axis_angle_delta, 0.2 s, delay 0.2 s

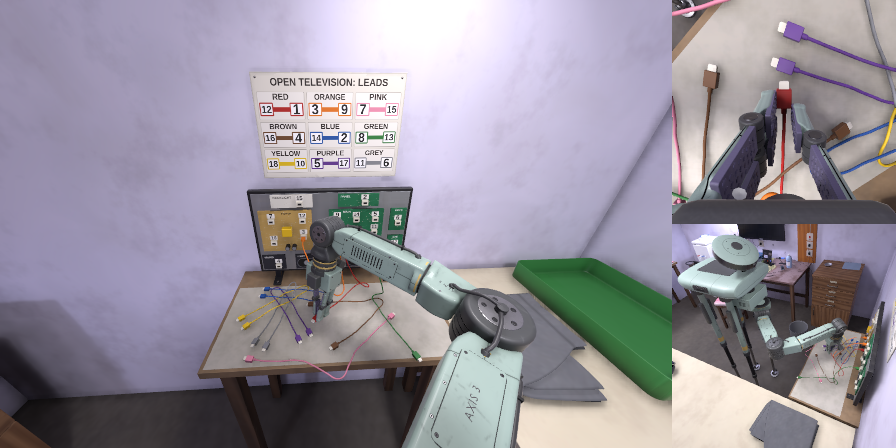R 708 17 53, -12 11 -99, 67 74 0, 13. Base. Head -3 27. Camera 247 -5 564, 89 -5 -45, -5 -100 0

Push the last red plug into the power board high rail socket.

position: 0.0 0.0 0.6; rotation: 0.00 0.01 -1.00 2.8; gripper: 0.0
